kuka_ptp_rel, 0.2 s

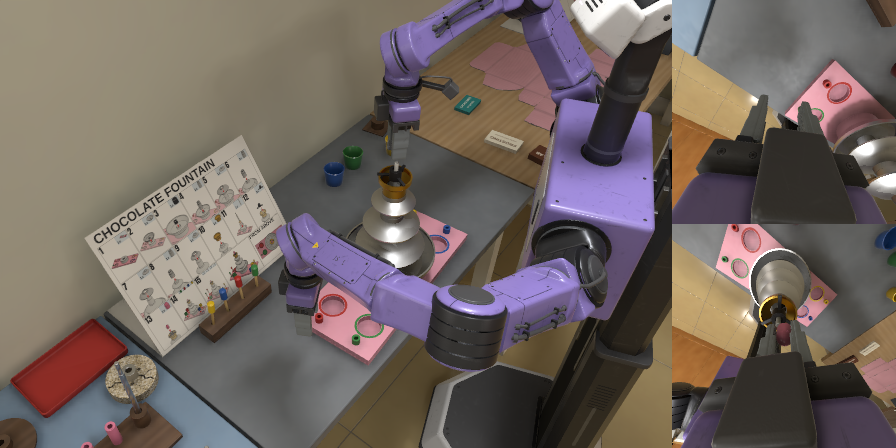R joints 146 8 65 87 -2 -103 67, 408 31 380, 0 0 -100, 48 -87 0, 20. L joints 139 55 34 106 -43 -85 67, 490 321 171, 0 0 -100, 15 -99 0, 44. Torso joints 742. Base. Camera 208 963 1116, 23 -67 -71, -95 -33 0

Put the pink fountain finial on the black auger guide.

R: PTP_REL {A1 0.09, A2 -0.24, A3 -0.03, A4 0.02, A5 0.02, A6 0.25, A7 -0.01}
R: GRIP(0.0)
L: PTP_REL {A1 0.12, A2 0.08, A3 -0.04, A4 0.13, A5 -0.04, A6 -0.02, A7 0.07}
